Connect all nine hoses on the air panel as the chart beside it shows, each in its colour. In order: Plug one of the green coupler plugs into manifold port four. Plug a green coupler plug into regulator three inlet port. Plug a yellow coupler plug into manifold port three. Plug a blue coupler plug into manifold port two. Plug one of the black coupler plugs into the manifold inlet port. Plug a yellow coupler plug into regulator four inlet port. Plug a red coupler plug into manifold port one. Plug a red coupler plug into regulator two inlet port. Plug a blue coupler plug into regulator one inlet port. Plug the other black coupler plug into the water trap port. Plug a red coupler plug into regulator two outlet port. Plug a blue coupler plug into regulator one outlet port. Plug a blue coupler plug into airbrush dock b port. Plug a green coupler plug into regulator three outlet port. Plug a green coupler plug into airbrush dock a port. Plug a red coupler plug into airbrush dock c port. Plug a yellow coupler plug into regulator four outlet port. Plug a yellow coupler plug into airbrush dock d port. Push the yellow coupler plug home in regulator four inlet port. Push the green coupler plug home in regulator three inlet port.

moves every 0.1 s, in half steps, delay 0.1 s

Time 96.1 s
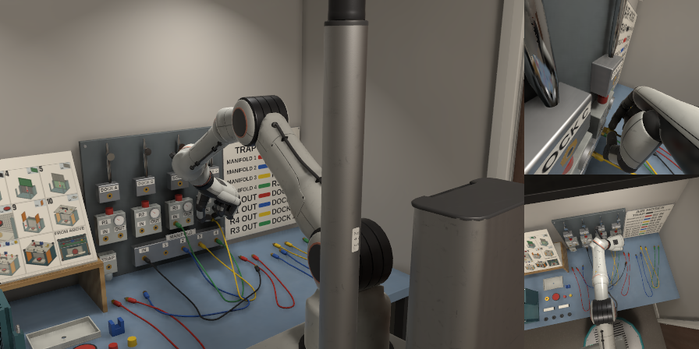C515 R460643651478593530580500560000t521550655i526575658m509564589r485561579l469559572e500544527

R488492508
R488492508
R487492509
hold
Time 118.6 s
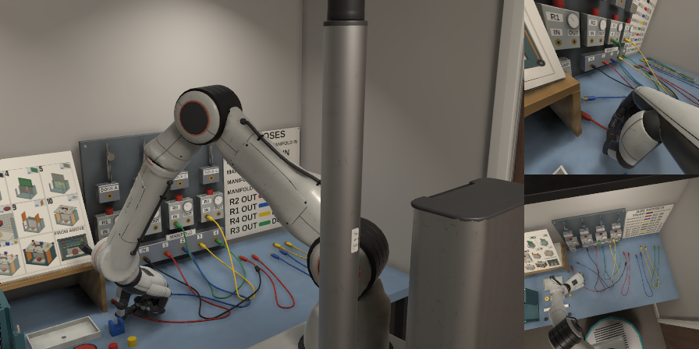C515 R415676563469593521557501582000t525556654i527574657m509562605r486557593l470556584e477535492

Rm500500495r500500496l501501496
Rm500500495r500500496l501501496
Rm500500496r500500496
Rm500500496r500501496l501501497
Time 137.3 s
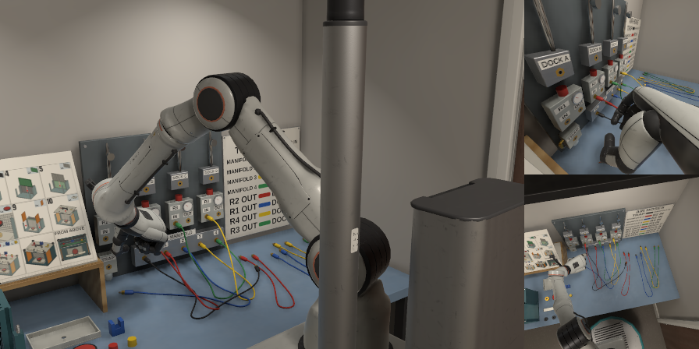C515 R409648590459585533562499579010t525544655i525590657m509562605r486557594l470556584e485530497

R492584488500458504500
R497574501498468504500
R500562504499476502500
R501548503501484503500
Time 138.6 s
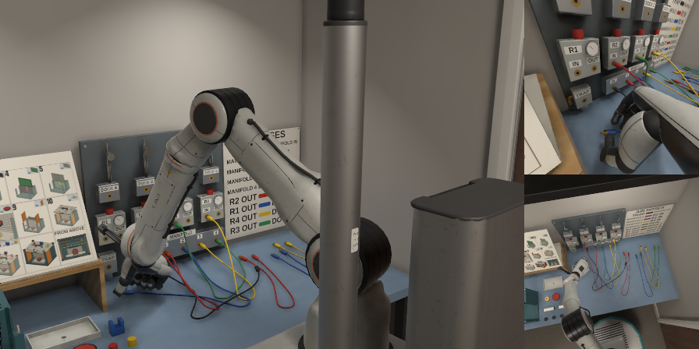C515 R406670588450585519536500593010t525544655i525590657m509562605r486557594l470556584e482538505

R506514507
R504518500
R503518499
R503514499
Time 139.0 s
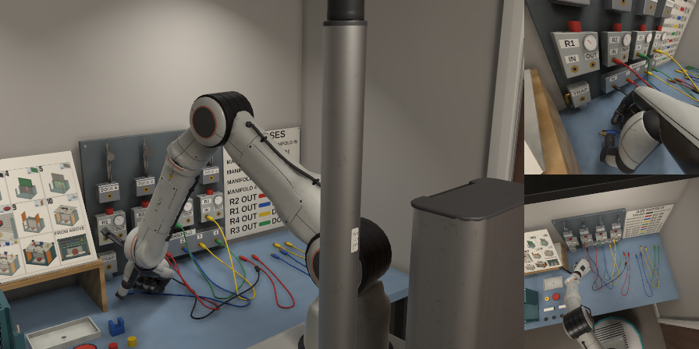C515 R407674590450585519535500594010t525544655i525590657m509562605r486557594l470556584e481540507

hold
hold
hold
Rt499500500
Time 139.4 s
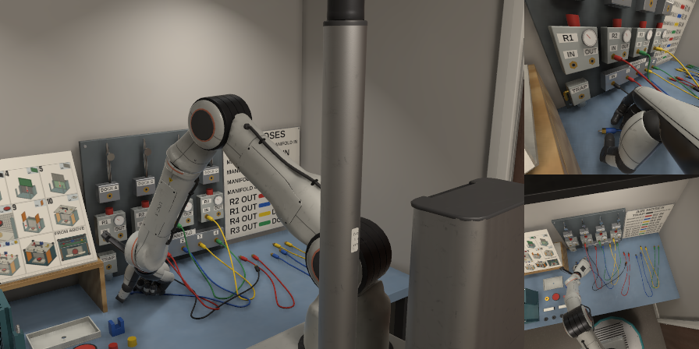C515 R407676590450585519535500594010t525544655i525589656m509562605r486557594l470556584e481541507

hold
R503502499
Ri500499500
hold
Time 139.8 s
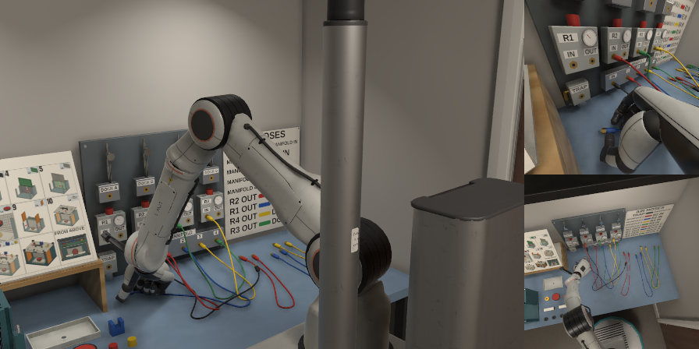C515 R407676590450585519535500594010t525544655i525589656m509562605r486557594l470556584e481541507

hold
Rl501499500
Ri499500500
hold
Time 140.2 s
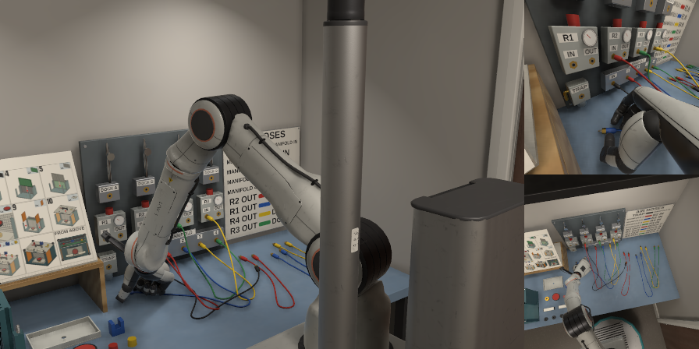C515 R407676590450585519535500594010t525544655i525589656m509562605r486557594l470555585e481541507

Rt498500500
hold
Rt499505500i500495500l500501500
R503504499
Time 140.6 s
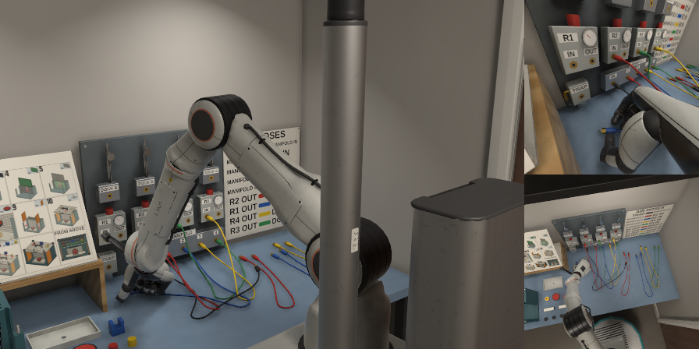C515 R407676590450585519535500594010t524544654i525589656m509562605r486557594l470555585e481541507

Rt500504500i501495500
R503502499t500502500i501495500
Rt500502500
Rt499503500i500495500
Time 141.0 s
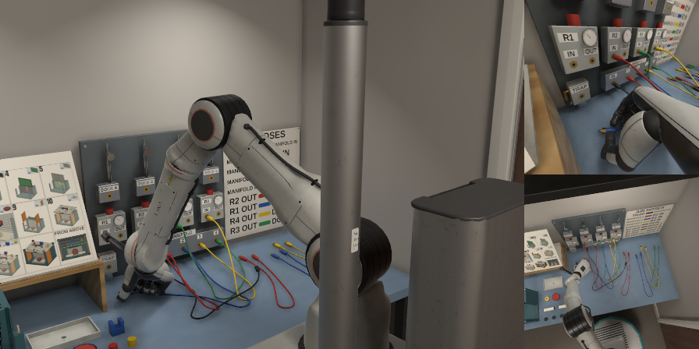C515 R407676590450585519535500594002t525549654i526582657m509561605r486557594l470556584e481541507

Rt499503500i500495500
Rt499501499i500498499
Rt500507497i501493496m500500497r500501497l500500497
Rt501512495i502489494m500500495r500500496l501500496
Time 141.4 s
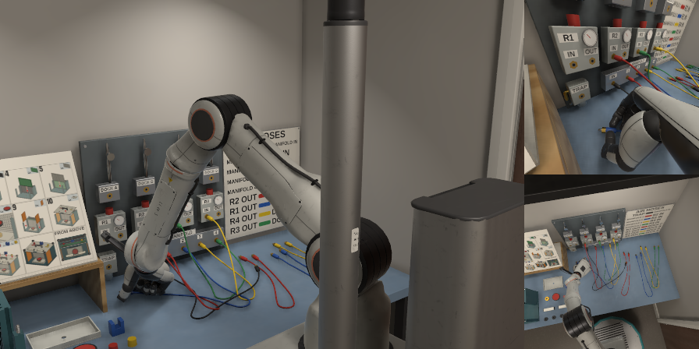C515 R407676590450585519535500594000t525550654i526580657m509561605r486557594l470556584e481541507

Rt501512495i502489494r500500496
Ri502490495m500500495r500500496l501501496
R502502501m500500496r500500496
Rm500500496r500501496l500501497
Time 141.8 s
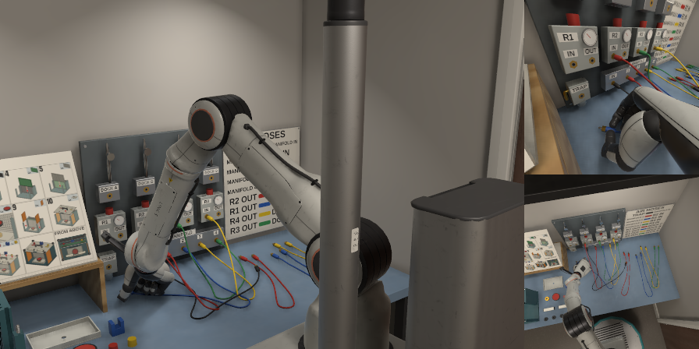C515 R407676590450585519535500594000t525551654i526578655m509562599r486557589l470556580e481541507

Rm500500496r500501496l500501497
R503494499m500500496r500501496l500501497
R503490499m500500496r500501496l500501497
R500480500t500510496i501491496m500501496r500501497l500501497
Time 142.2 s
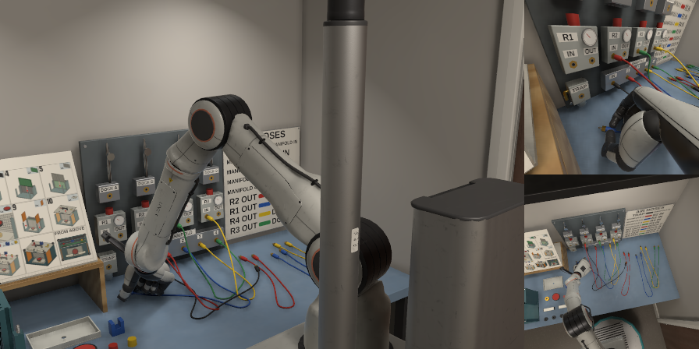C515 R407675590450585519535500594000t525551654i526578656m509562593r486558583l470558575e481540507

R503468499t500506498i501495498r499501497
R503454499499504502500t500505498i501496498m500502498r499502498l500501498
R505448498497514503500
R503444497495522502500i501495498r500502499
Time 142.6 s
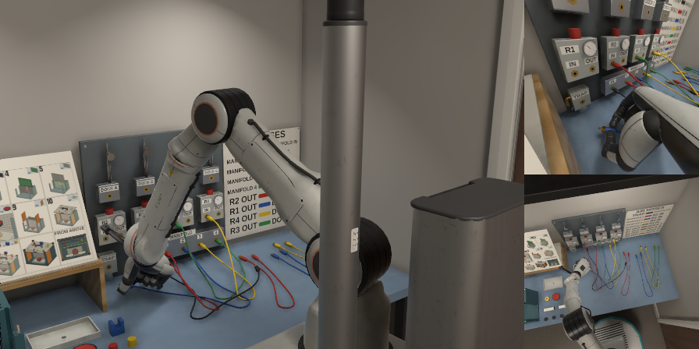C515 R407668590450584520538501592000t525551655i526578656m509563589r486559580l469559572e484535504

R504440495492530503500t501507497i501494497
R503438497491536505500t501508496i501493496
R504438502491538505500t501509496i501492496
R497438507489540504500t501510495i502490495
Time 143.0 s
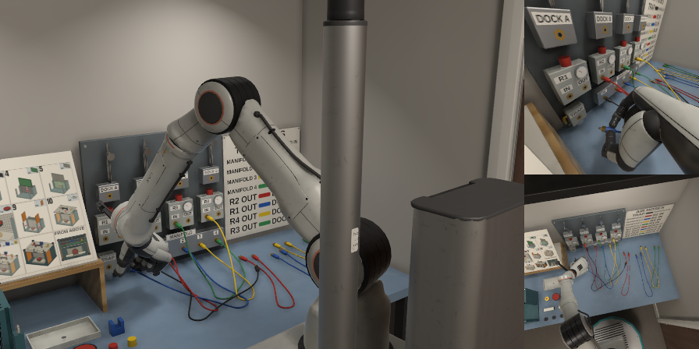C515 R408655590452584527559507581000t525551654i526578656m509564589r486561579l469560572e485531499

R488442512490538507500t501512495i502489495
R475454513491532505500
R459466512494526504500
R455478513497516503500t501512494i502489494
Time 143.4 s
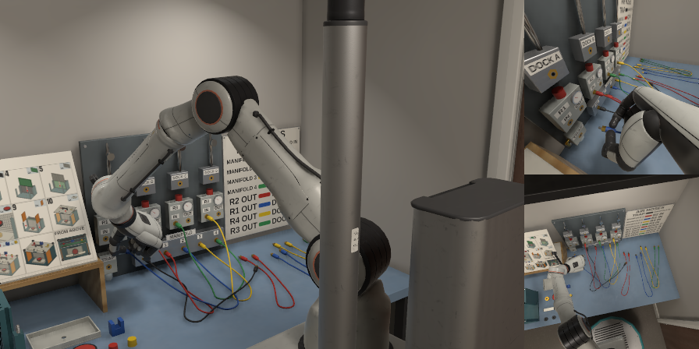C515 R404644593457584534578515561000t525552655i526578656m509564589r486561579l469560572e482534499

R460488517
R472492518
R484496517
R492496512
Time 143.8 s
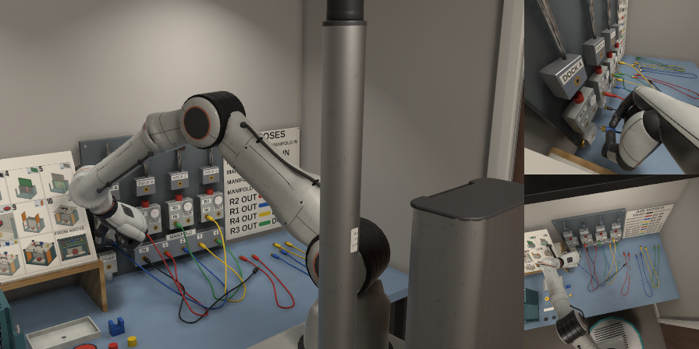C515 R396642596458584535580516557000t525552655i526578656m509564589r486561579l469560572e477540501

Rt501508496i502492496
Rt500505497i501495497
hold
hold
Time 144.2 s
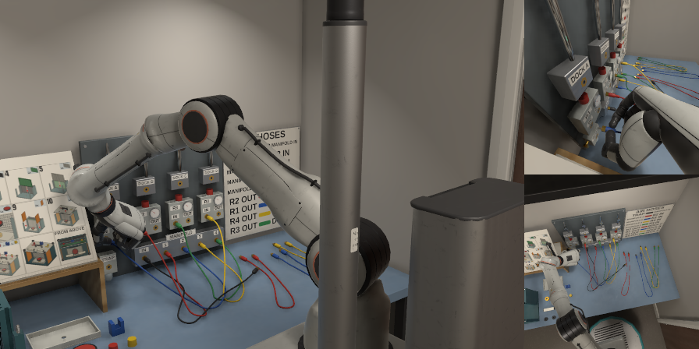C515 R395642598458584535580516558000t525551655i526578656m509564589r486561579l469560572e477541502

Ri501495498
hold
hold
hold
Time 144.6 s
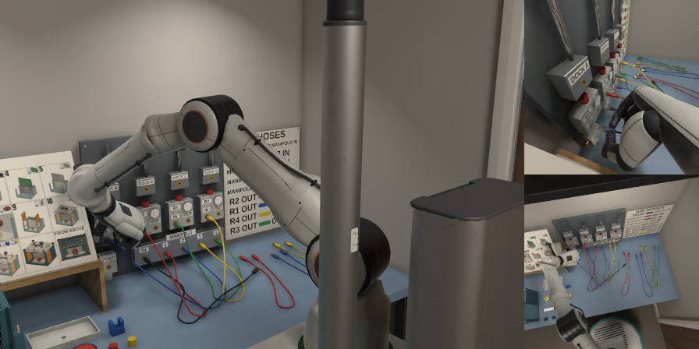C515 R395642598458584535580516558000t525551654i526578657m509564589r486561579l469560572e477540502

R499502506498504499500
R496504514498506499500
R493506515498506499500
R494502513498504499500
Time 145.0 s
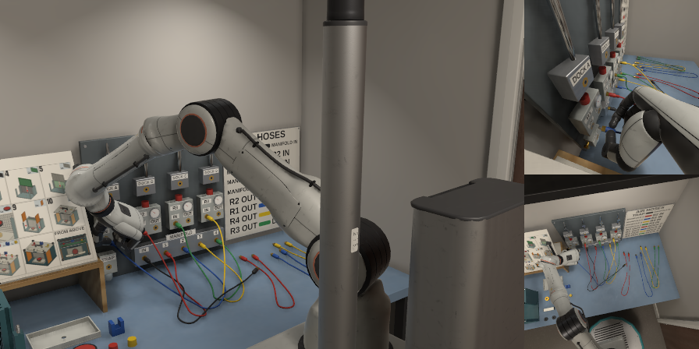C515 R395643600459584536582516555000t525551654i526578657m509564589r486561579l469560572e475544504

R496500509498504499500
R498498505498506499500
R496496505
R496496505t501505498
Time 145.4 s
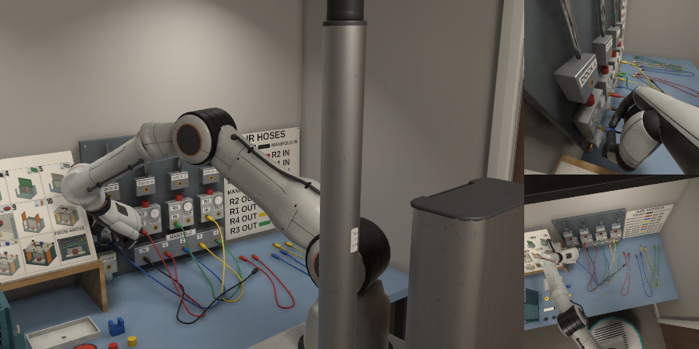C515 R393643602462585536584516551000t525551654i526578657m509564589r486561579l469560572e473548505

R499498506
R499498506500500500500
Rt501507497i501493496
Rt502508497i502492496
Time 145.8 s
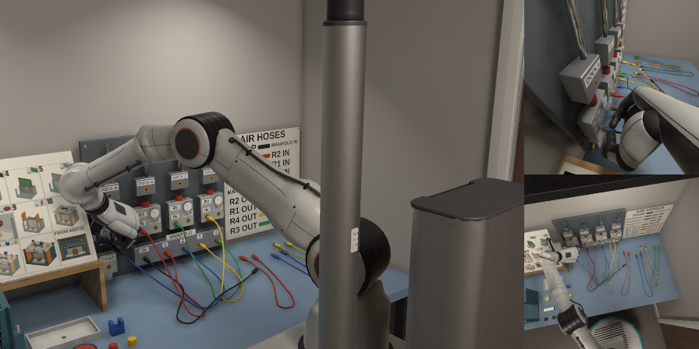C515 R392643602462585536584516551000t524551654i526578657m509564589r486561579l469560572e473550505

Rt502509496i502491495
Rt502510496i502490494
Rt502511495i501489493
Rt503514494i502486492l501500501
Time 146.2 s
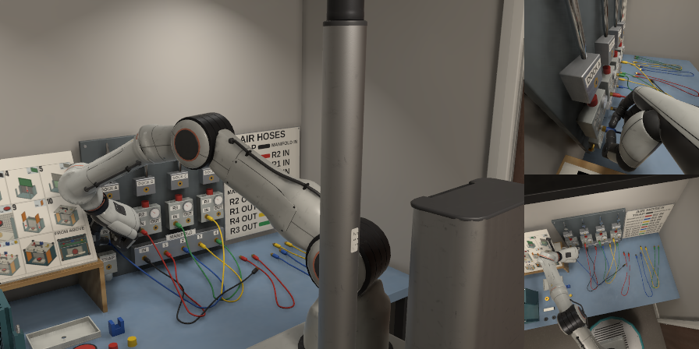C515 R392643602462585536584516551000t524552654i527578657m509564589r486561579l469560572e473550505

R502494501t504518491i504482489
R502492501t504519491
R499492502i504481489
R499492502i504481488
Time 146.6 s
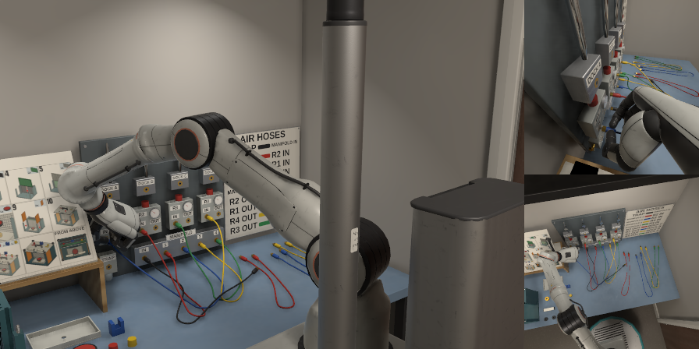C515 R392643602462585536584516552000t524552655i526578657m509564589r486561580l469560572e473550505

R498492504
R498492505
R497494507
R497494507
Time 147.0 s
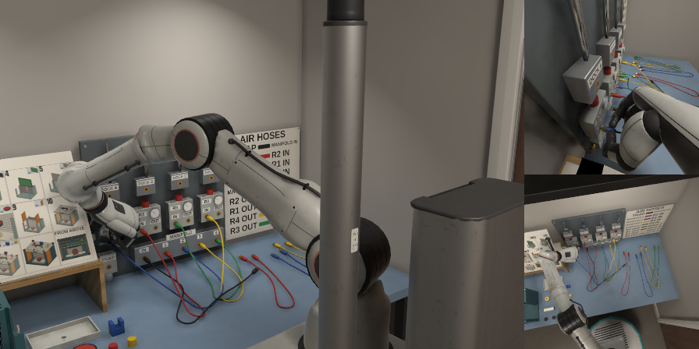C515 R392643603462585536584516551000t524552655i526578657m509564589r486561580l469560572e472550506

R496494509
R492494512
R492494512
R492494514
